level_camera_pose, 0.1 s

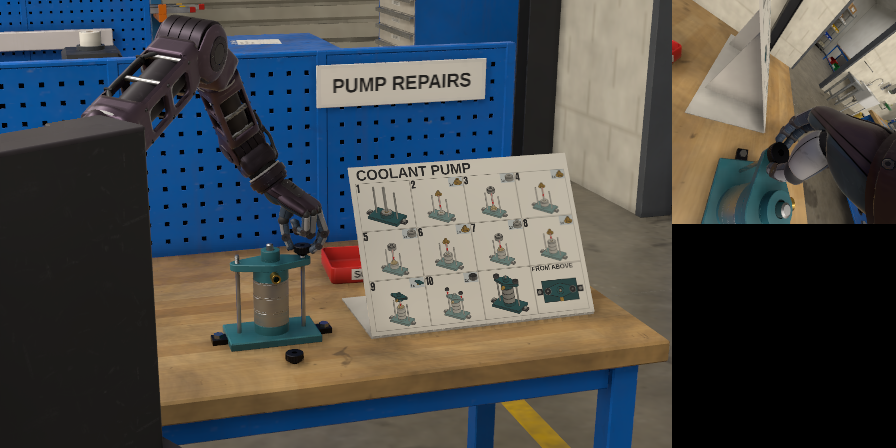R -58 550 1659, 0 100 0, 98 0 -21, 27, tips 12 18 104, 20 58 105, 5 58 105, -8 34 55, -18 33 50. Base. Camera 712, 0 30 96, 100 0 0
R485638665500600500598500479027t500500500i500500500m500500500r500500500l500500500 B500500500

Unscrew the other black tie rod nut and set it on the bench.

R485638665500600500590500456010t501513497i499497499m500495498r499500499l500500499
